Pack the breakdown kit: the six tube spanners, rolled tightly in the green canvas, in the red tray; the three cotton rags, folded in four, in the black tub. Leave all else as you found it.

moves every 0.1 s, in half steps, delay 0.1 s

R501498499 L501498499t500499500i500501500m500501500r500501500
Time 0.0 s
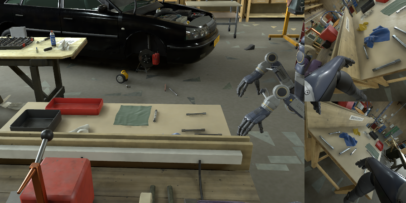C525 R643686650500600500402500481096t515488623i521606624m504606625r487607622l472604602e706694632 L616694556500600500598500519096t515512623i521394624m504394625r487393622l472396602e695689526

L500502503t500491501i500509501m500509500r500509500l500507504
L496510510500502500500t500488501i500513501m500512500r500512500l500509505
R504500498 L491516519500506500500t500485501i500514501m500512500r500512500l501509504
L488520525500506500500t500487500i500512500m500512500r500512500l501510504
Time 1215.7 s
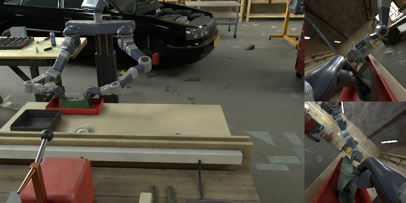C525 R347719717564576493576435495000t514541625i522553626m505551627r490543556l478542551e310704792 L385719714436577503576564493000t509458624i518448626m507455563r490457556l478458551e488674761

Lt509471487i505529485
hold
hold
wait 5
R500496506 L502496507497500500500
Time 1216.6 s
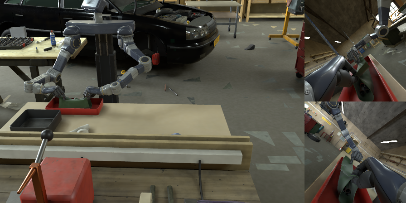C525 R347719717564576493576435495000t514541625i522553626m505551627r490543556l478542551e310704792 L385719714436577503576564493000t509457624i517448626m507455563r490457556l478458551e487674761

R500496511 L502494510
R502494515 L503494514
R501492517499500501500 L504492517
R501492517 L504492520
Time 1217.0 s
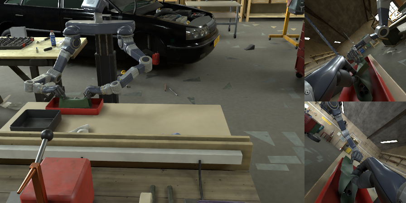C525 R347718719564576492576436495000t514541625i522553626m505551627r490543556l478542551e311706794 L385718717436577502576564493000t509457624i517448626m507455563r490457556l478458551e490673762

R501494520 L504494520
R501496520 L504496517
R502498518 L502498518
R501498517 L502498518
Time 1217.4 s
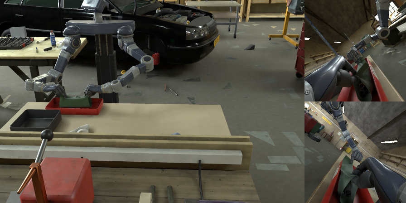C525 R347718723564576492576436495000t514541625i522553626m505551627r490543556l478542551e312708797 L386718721436577502576564493000t509457624i517448626m507455563r490457556l478458551e492673764

R501498517 L504498517
R501498514 L502498513
R500498508 L502498510
R499498504
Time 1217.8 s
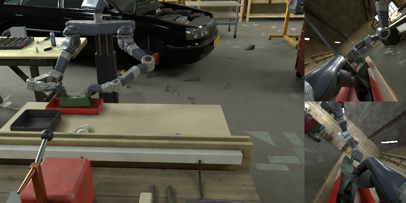C525 R347718725564576492576436495000t514541625i522553626m505551627r490543556l478542551e312709799 L386718723436577502576564493000t509457624i517448626m507455563r490457556l478458551e493674765

hold
R500498503 L501498501
hold
hold
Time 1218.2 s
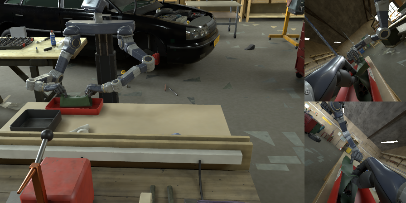C525 R347718725564576492576436495000t514541625i522553626m505551627r490543556l478542551e312709799 L386718723436577503576564493000t509457624i517448626m507455563r490457556l478458551e493674765

hold
R500498500 L503498500
R500500497 L501500496
R500500494 L500502494
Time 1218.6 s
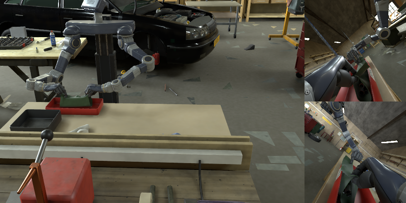C525 R347718725564576492576436495000t514541625i522553626m505551627r490543556l478542551e312709799 L386718722436577503576564493000t509457624i517448626m507455563r490457556l478458551e493674765

R498502493 L501502493
R498502493 L501502493t509475489i505527487r499499499l500500499
R500502492 L501502493t508483494i503519492
R500502492 L501502493t508481493i504521491
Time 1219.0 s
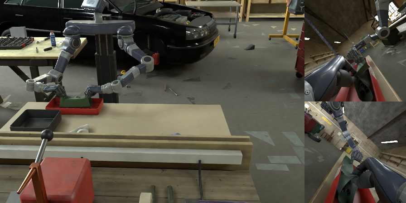C525 R347719723564576492576436495000t514541625i522553626m505551627r490543556l478542551e312708797 L386719720436577503576564493000t509458624i517448626m507455563r490457556l478458551e491674764

R498502493 L502502491t508483494i503519492
R498502493 L501502490t507486495i502515494
R500502492 L500502492t508484494i503518493
R500502492 L501502493499498501500t508481493i504521491
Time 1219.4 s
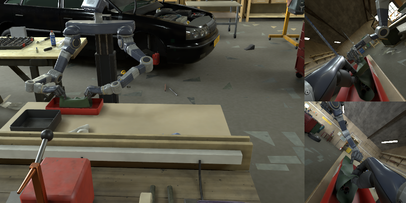C525 R347720721564576493576436495000t514541625i522553626m505551627r490543556l478542551e311707795 L385720718436577503576564493000t509458624i518447626m507455563r489456556l478458551e490675763

R500502492 L501502493t507483494i502519492
R498504493 L502504491t506486495i500515494
R498504493 L502504491
R500504492 L501502493
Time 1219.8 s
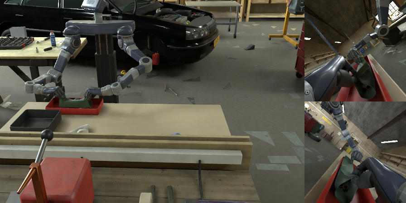C525 R347721718564576493576436495000t514541625i522553626m505551627r490543556l478542551e311706793 L385721716435576502576565493000t509458624i516448626m507455563r489456556l478458551e488676763

R500502492 L500502492t508483494i504518492
R500502494 L501504493t508480493i504521491
R500504494 L501504493t508486495i503515494
R498504493 L501504493
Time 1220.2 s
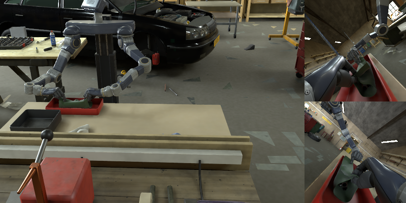C525 R347722716564576492576436495000t514541625i522553626m505551627r490543556l478542551e311704791 L385722714435576502576565493000t509457624i517447626m507455563r489456556l478458551e487676762

R500504492 L501504493t507487496
R501504493 L501504493
R500502494 L501502493t507484494i502518492
R498500496 L501502496t506487495i501516494
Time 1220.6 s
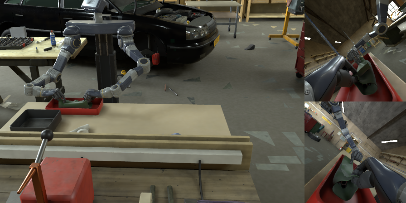C525 R347724714564576492576436495000t514541625i522553626m505551627r490543556l478542551e311703789 L385723712435576502576565493000t509457624i517447626m507455563r489456556l478458551e485677761

R499500499
Lt508485495i503517493
L501498501
Lt508481493i504519492
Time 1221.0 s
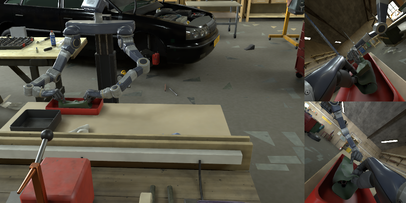C525 R346724714564576492576436495000t514541625i522553626m505551627r490543556l478542551e311703789 L385724712435576502576565493000t509458624i517448626m507455563r489456556l478458551e484677761

Lt508479492i504522490
Lt508481493i504520491
Lt508487496i503515494
hold
Lt508484494i503518492
Lt506486496i500516494
Lt507485495i502517493
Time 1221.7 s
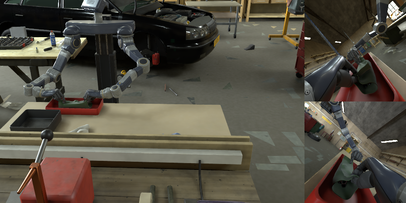C525 R346724714564576492576436495000t514541625i522553626m505551627r490543556l478542551e311703789 L385724711435576502576565493000t509457624i516447626m507455563r489456556l478458551e484677761

Lt508486496i503516494
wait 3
Lt507487495
hold
R501500501500498500500 L501500501
R501502499 L501502499
